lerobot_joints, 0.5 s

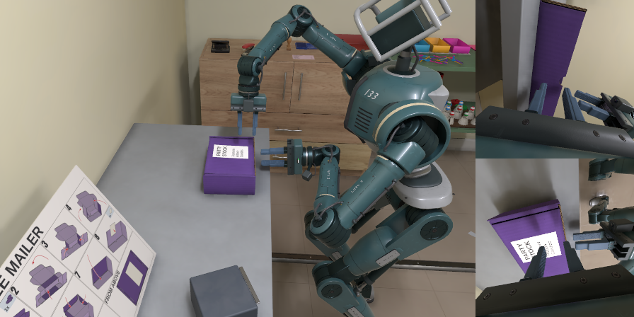R joints 125 14 -122 89 -49 63 -34, 472 -15 129, 1 17 -99, -100 -1 -1, 34. L joints 43 24 -91 128 -43 -98 -9, 412 26 56, 99 -6 -9, 9 -1 100, 32. Torso joints 276. Base. Camera 482 1110 739, 1 -84 -54, -100 -2 1
{"right_j1.pos": 124.6, "right_j2.pos": 14.4, "right_j3.pos": -122.0, "right_j4.pos": 89.0, "right_j5.pos": -49.3, "right_j6.pos": 63.5, "right_j7.pos": -33.5, "right_grip.pos": 31, "left_j1.pos": 43.0, "left_j2.pos": 23.5, "left_j3.pos": -91.4, "left_j4.pos": 128.4, "left_j5.pos": -42.8, "left_j6.pos": -98.1, "left_j7.pos": -9.5, "left_grip.pos": 29, "t1.pos": 275.8, "forward.pos": 0.0, "left.pos": 0.0, "turn_left.pos": 0.0}

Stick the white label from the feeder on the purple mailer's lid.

{"right_j1.pos": 128.4, "right_j2.pos": 24.8, "right_j3.pos": -122.5, "right_j4.pos": 87.5, "right_j5.pos": -48.3, "right_j6.pos": 72.1, "right_j7.pos": -42.9, "right_grip.pos": 63, "left_j1.pos": 43.1, "left_j2.pos": 33.9, "left_j3.pos": -95.0, "left_j4.pos": 138.4, "left_j5.pos": -44.3, "left_j6.pos": -92.5, "left_j7.pos": -7.5, "left_grip.pos": 54, "t1.pos": 276.8, "forward.pos": 0.1, "left.pos": 0.1, "turn_left.pos": 0.0}
